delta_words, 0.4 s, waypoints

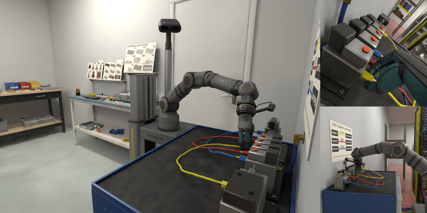R 304 267 592, 12 98 -15, -66 -4 -75, 17, tips 12 25 104, 18 54 106, 3 55 105. Base. Camera 324, 0 20 98, 100 0 0

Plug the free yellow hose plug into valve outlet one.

R left 3 up 16 away 1 ccw 1 open 11t500494501i499506500m500505501 B500500500
